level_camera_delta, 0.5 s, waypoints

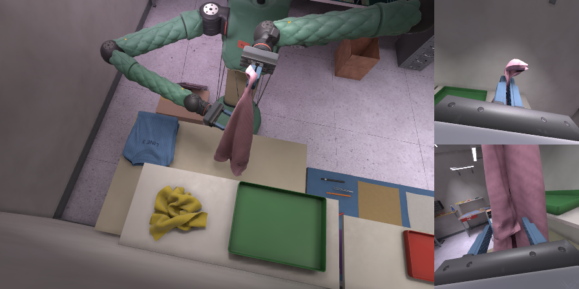R 101 943 486, 86 0 -51, -51 0 -86, 64. L 126 579 436, -30 0 -95, -95 0 30, 5. Camera 1434, 3 93 38, 100 -4 0

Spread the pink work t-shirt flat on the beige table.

R500500500 L500500500500500500495
